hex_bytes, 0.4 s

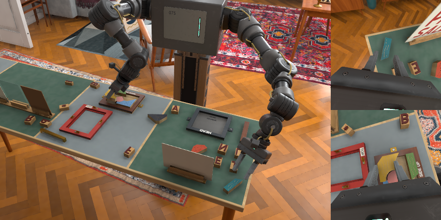R -269 898 1264, -55 81 22, 38 0 93, 44. L 288 897 757, -45 81 -38, -64 0 77, 43. Base. Camera 959, 0 62 78, 100 0 0

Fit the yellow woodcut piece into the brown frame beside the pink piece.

7EF7FB8317E57E6812A7381B8078958008008009BE800800800
